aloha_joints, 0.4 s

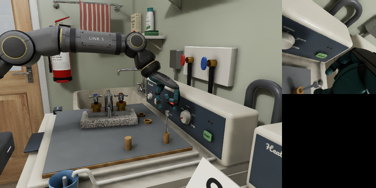R joints -2 50 -10 45 -15 55 40, 684 -78 140, 0 0 -100, 79 -61 0, 20, tips 13 17 104, 13 61 105, 6 36 62. Torso joints 579. Base. Camera 414 -615 335, 31 92 -25, 95 -32 0
[-0.030, 0.876, -0.174, 0.784, -0.270, 0.964, 0.702, 0.24, 0.013, 0.017, 0.104, 0.013, 0.061, 0.105, 0.006, 0.036, 0.062, 0.579, 0.000, 0.000, 0.000]

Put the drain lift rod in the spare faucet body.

[-0.039, 0.877, -0.182, 0.843, -0.277, 0.909, 0.724, 0.25, 0.013, 0.017, 0.104, 0.013, 0.062, 0.105, 0.006, 0.036, 0.063, 0.579, 0.000, 0.000, 0.000]
